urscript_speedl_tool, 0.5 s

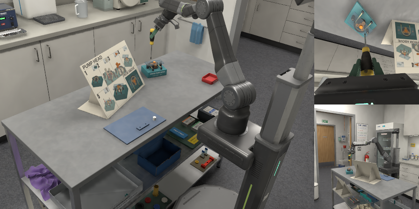R 10 631 1756, -51 85 13, -24 0 -97, 33. Base. Camera 901, 3 54 84, 100 -6 0

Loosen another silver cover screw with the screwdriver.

speedl(in_tool([0.040, -0.043, -0.023, 0.87, 0.01, 1.41]), a=5)
rq_move(253)
set_base([0.000, 0.000, 0.000])
